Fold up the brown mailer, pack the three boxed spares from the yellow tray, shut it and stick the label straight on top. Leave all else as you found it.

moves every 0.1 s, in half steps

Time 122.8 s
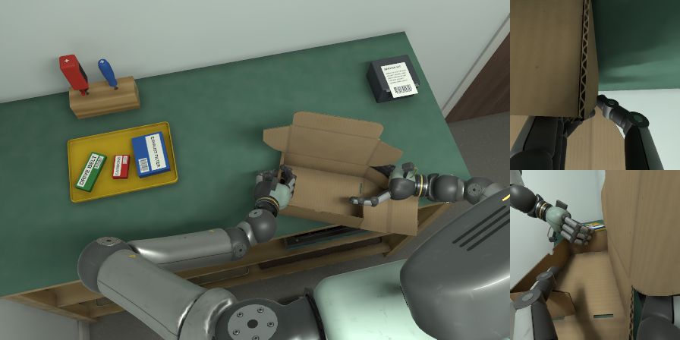C566 R568780369402511516516504599109t500437645i523562647m500563647r477563647e673725303 L516780372523556579405494531004t500509643i523485646m500487646r477495643e433703293

Rt500502500
Rt500503500i500499500m500499500r500499500
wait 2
L499520492t500490496i500504499
Rt500500501 L499514492t500491496i500503499m500507498
Rt500499500m500501500 L499510492m500506498r500499501
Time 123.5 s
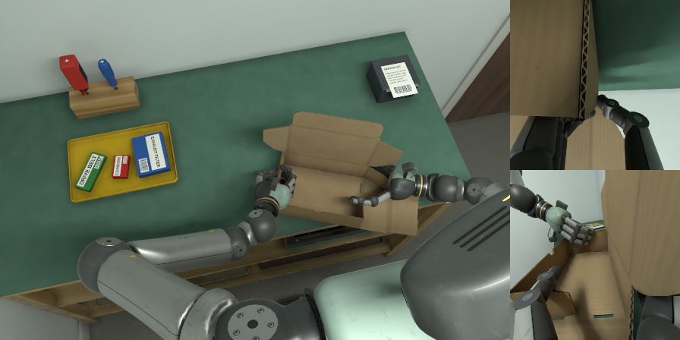C566 R568780369402511515516504599106t500438645i523561647m500562647r477562647e673725303 L516780372522557579405494531004t500510643i523485646m500488646r477495643e433703293

Ri500501500r500501500 L499506492t500492496
L499504492t500492497
Li500503499
Lt500493497m500506498r500498501
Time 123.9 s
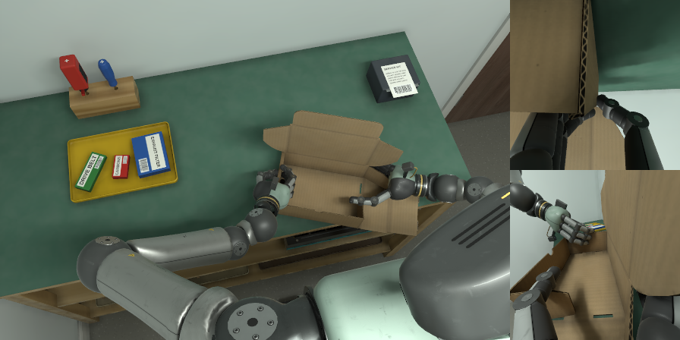C566 R568780369402511516516504599109t500437645i523562647m500563647r477563647e673725303 L515780372522558579405493531005t500510644i523484646m500487647r477495643e432703293

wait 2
Rt500500501
R499500496t500498500i500502500m500501499r500501499
R499500496502502500500t500497500m500502500r500502499
R497500496500502500500i500502500m500502500
Rt500498500
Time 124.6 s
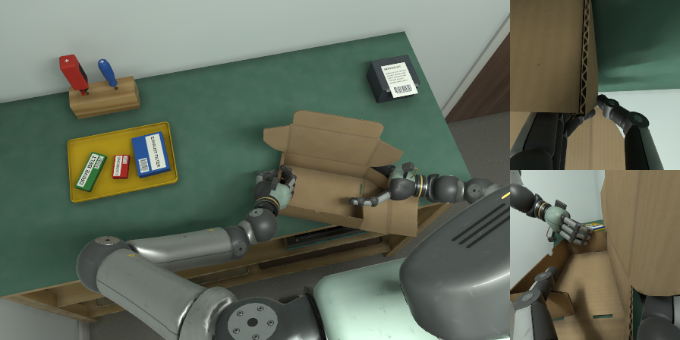C566 R568780369402511516517505598114t500434645i523565647m500565647r477565646e673725303 L515780372522558579405493531005t500510644i523484646m500487647r477495643e432703293

Ri500501500r500501500
Rt500499500
Rr500501500
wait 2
L499502496t500489495i500505498m500508497r500500501
Rt500501500 L499498496t500491496i500504498m500506497
Rr500499500 Lt500497499i500501500m500502499r500501500
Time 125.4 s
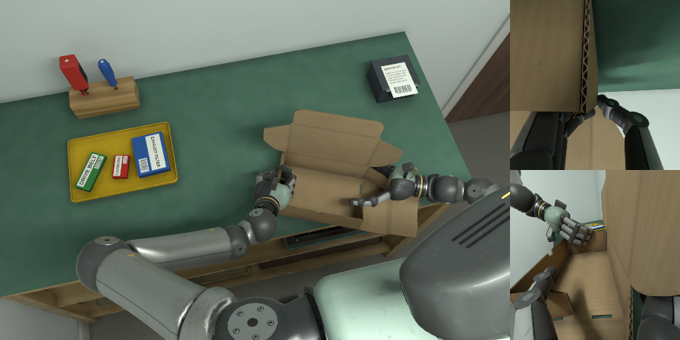C566 R568780369402511516517504598115t500432645i523566646m500565647r477566646e673725302 L515780371522558578405493532004t500510644i523485646m500487647r477495643e432703293

Lt500501500i500499500m500499500r500499500
Rt500501500
R500500498 Lt500501500i500499500m500499500r500498500
Rr500500501 Lm500499500r500497500
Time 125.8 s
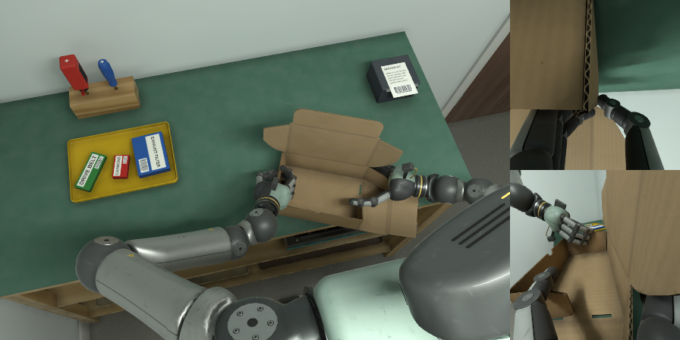C566 R568780369402511516517504598115t500433645i523566646m500565647r477565646e673725302 L515779371522559578405493532009t500512644i523482646m500486647r477494643e432702293

Lt500501499i500499499m500498500r500497500
Ri500499501
L500498498
L500496498
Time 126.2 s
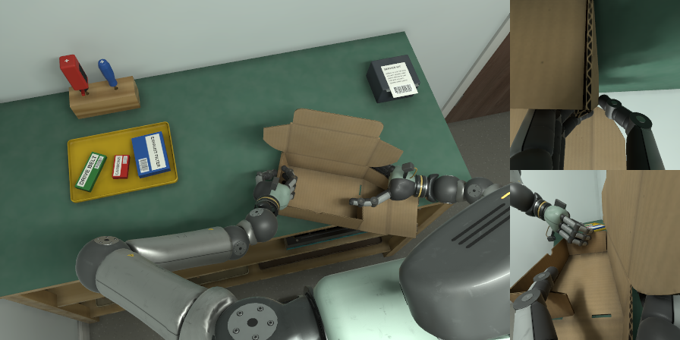C566 R568780369402511516517504598115t500433645i523565647m500565647r477565647e673725303 L516779371522559578405493532012t500514644i523479646m500484647r477492643e432702293

Rt500501501i500499500 L500494498i500502500
Rr500500499 Li500503500
hold
Rr500500499 Li500504499
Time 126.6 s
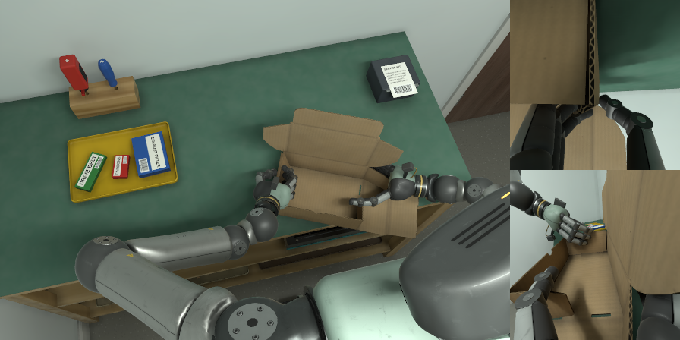C566 R568780369402511516517504598115t500433645i523565647m500565647r477565647e673725303 L516779371522559578405493532013t500515644i523479646m500484647r477491643e432702293

Li500505499
Rt500502500 Lt500498500
Li500505499
Ri500500499 Lt500497499i500505499
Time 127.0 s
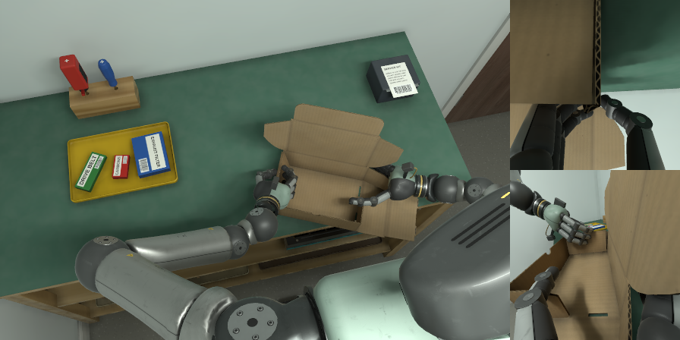C566 R568780369402511516517504598113t500435645i523565647m500565647r477565646e673725303 L516779371522559578405493532013t500515644i523480646m500484647r477491643e432702293

R500500498502500500500 Li500505498
R500498498t500499500 L497498496t500496498
Ri500501500 L497498494
Lt500496499i500505499
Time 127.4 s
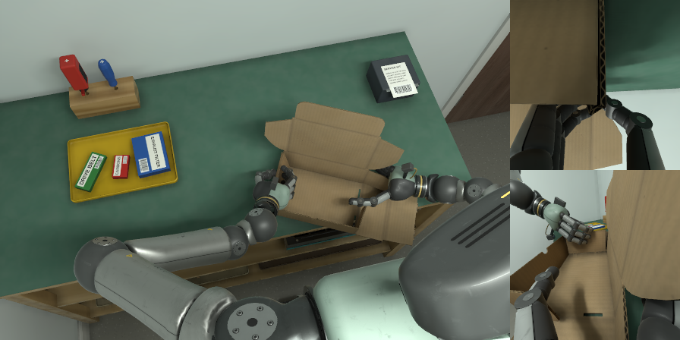C566 R568780369402511516517504599113t500434645i523565646m500565647r477565646e673725303 L515779371522559578405493532013t500514644i523480646m500484647r477491643e432702293

Lt500496499
hold
Lt500495498
L498500498499504496500t500501501i500501500m500504500r500497503
L494500499498512486500t500502501i500499500m500506500r500498503
L492498499498512484500r500500503
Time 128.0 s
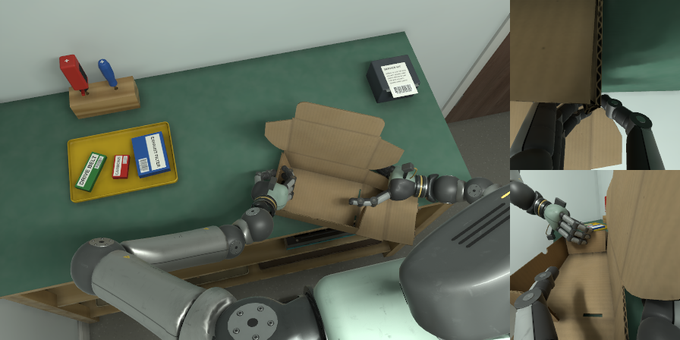C566 R568780369402511516517504599114t500434645i523565646m500565647r477565646e673725303 L515779371528558577407498535011t500515645i523479647m500486647r477489646e430700291

Lr500503501
L498502498m500500499r500505500
L500506498r500506500
L500510498t500496499m500504499r500501500
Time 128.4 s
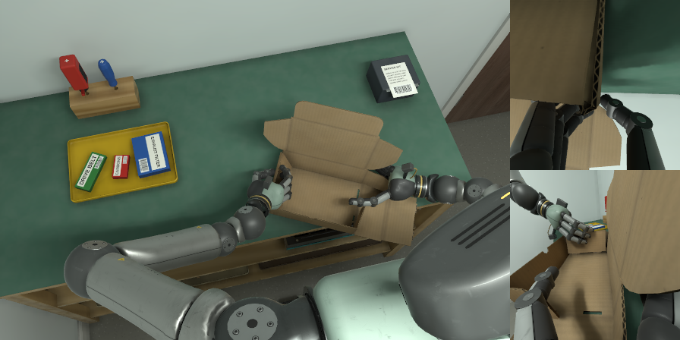C566 R568780369402511516517504599114t500434645i523565646m500565647r477565646e673725303 L514779371532558575407502538011t500517645i523478647m500487647r477492647e429699290

L500512498t500492497i500504499m500507498r500501498
L499510496t500488495i500506498m500509497r500503497
L499508496t500488495
hold
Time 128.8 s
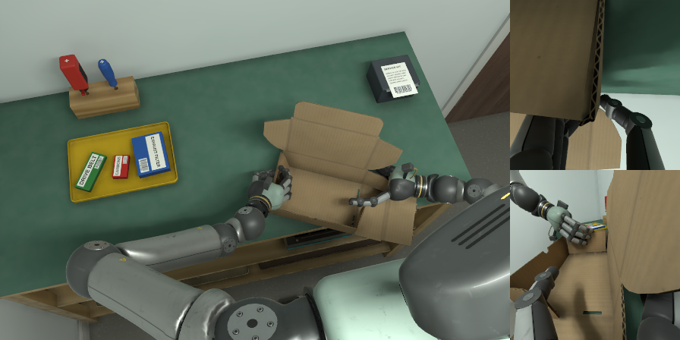C566 R568780369402511516517504599114t500434645i523565646m500565647r477565646e673725303 L514780371532557576407502538008t500515644i523480646m500488646r477495645e429700290

hold
R499486496t500498500i500501501m500501500r500502501
R501474494498502500500t500495500i500505501m500505500r500505501
R504482487494506501500t500492500i500507500m500508500r500507500
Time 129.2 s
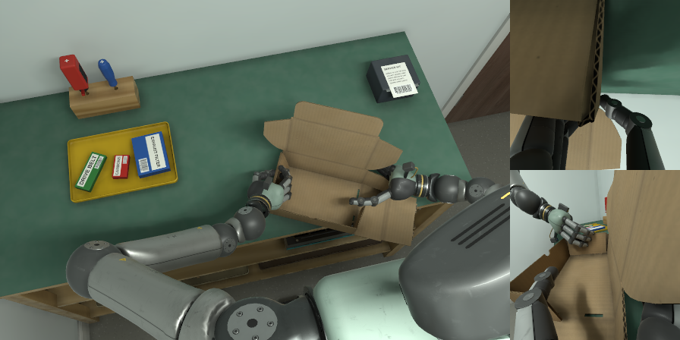C566 R568778368402512517517504598118t500432645i523568647m500567647r477568647e674724301 L514780371532557576407502538008t500514644i523481646m500488646r477495645e429700290

R505494483490508502500t500492499i500508499m500508499r500508499
R505500481488508502500t500494499i500507498
R507502481488510504500
R507500479490510503500i500503499
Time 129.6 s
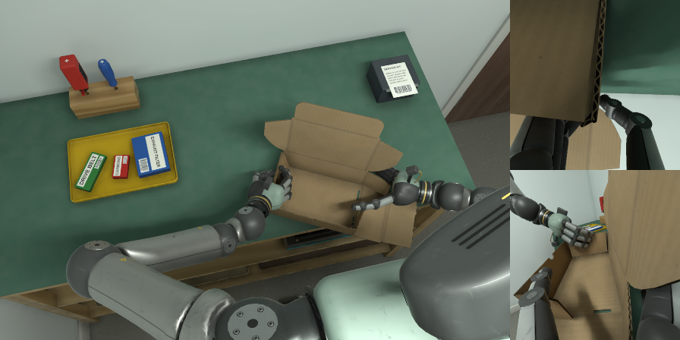C566 R569777365403512521522512597126t500424644i523576645m500575646r477575646e676724295 L515780371532557576407502538008t500514644i523481645m500488646r477495645e429700290

R507502481492510501500t500502501i500501500m500498501r500499500
R502504486500506500500t500506502i500497501m500496501r500497501
R499508492510502498500t500508503i500495502m500495502r500497501
R499510496514500496500t500501500i500495502m500499500
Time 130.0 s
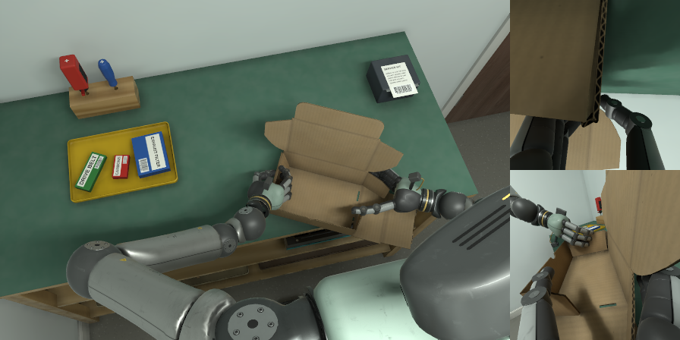C566 R570779362404512526527513595126t500428646i523576646m500572647r477574646e677724291 L515780371532557576407502538008t500514644i523481645m500488646r477495645e429700290

R500510498514500496500t500498499i500496501 L497506496
R500504498510500497500m500502499
Rt500497499i500498501
Rm500501500
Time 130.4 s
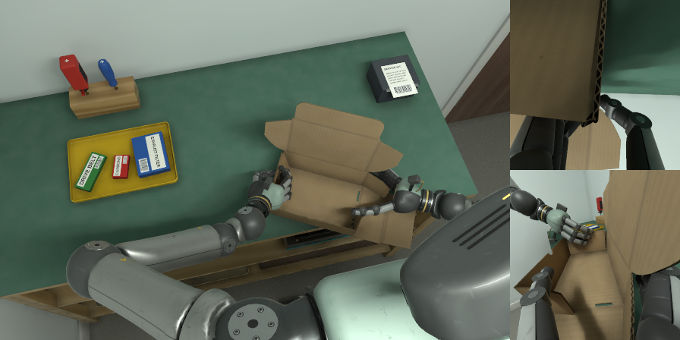C566 R571779362404512527528507596126t500426645i523572647m500572646r477573647e677724291 L515780371532557576407502538008t500514644i523481645m500488646r477495645e429700290

hold
Rt500501500i500499500m500498500r500498500
R499504494504502499500t500505500i500500499m500494500r500495500
R499504492t500509500i500501500m500491500r500492500
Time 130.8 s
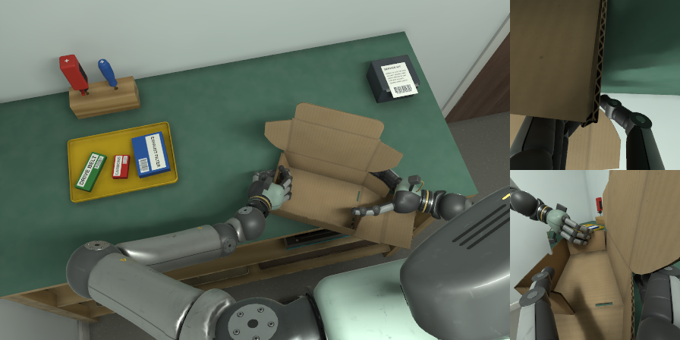C566 R571779362404511527528507596122t500429645i523572646m500568647r477569647e677724291 L515780371532557576407502538008t500514644i523481645m500488646r477495645e429700290

R499506492t500510500i500501500m500495500r500501500
R499506492502504498500t500503500m500495500
R501506492t500501500 Lt500490496i500503500r500503499
R501506492504502499500
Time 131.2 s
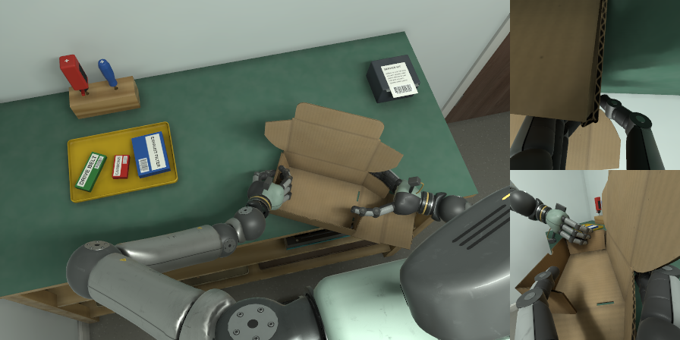C566 R571779361405512529529507595109t500435646i523574646m500562647r477571647e677724290 L515780371532557576407502538008t500514644i523481646m500488646r477495645e429700290

R501506494504502499500t500501499
Rt500501499
R499506494
R499506494504502499500t500502501i500496501m500497500r500497501
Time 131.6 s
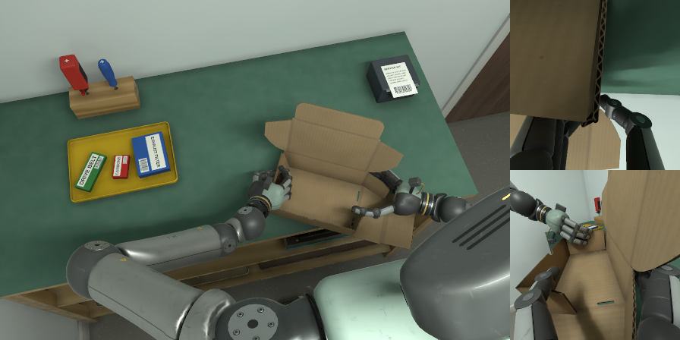C566 R571779361405512529530507595107t500437645i523574646m500562647r477571647e677724289 L515780371532557576407502538008t500514644i523481646m500488646r477495645e429700290

hold
Rr500497501
Rt500503501i500497501m500497501r500497501
Rt500504501i500497501m500496501
Rt500505501i500496501m500495501r500497500 Lt500491496i500502499m500507498
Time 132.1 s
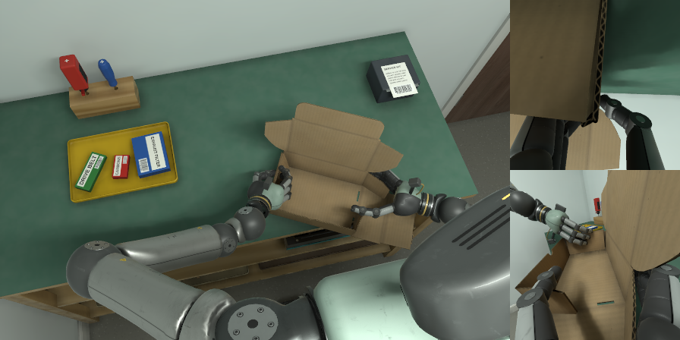C566 R571780361405511530531507595104t500439646i523570647m500561647r477568648e677724289 L515780371532557576407502538008t500514644i523481646m500488646r477495645e429700290

Rt500505501r500497500 L497504496t500492498i500501500m500506499
Rt500506501i500496501m500494501r500497500 L497502496t500493498
Rt500506501i500496501m500493501r500497501 L497500496t500494498i500501500r500502499
Rt500507500i500496501 Li500501500
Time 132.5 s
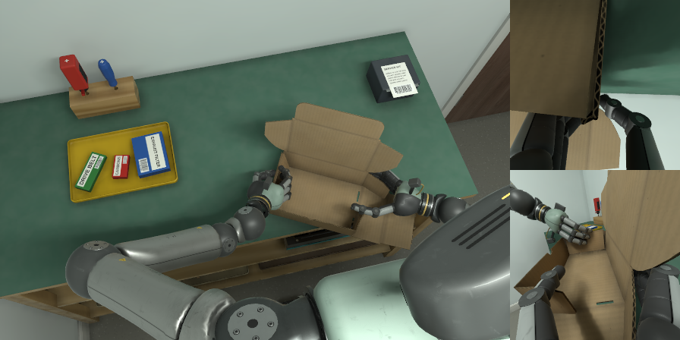C566 R571780361405511530531507595097t500444647i523566648m500559647r477564648e677724289 L514780371532558575407502538008t500514645i523481646m500488647r477495645e429700290

Rt500506500i500496501m500492501r500497501 L499500496t500495498
Rt500506500i500496501m500492501r500497500
Rt500506500i500495501m500492501r500496500 Lm500506498r500501500
Rt500507500i500495500m500492500r500496500 L500500498t500497498i500499500m500504498r500499500
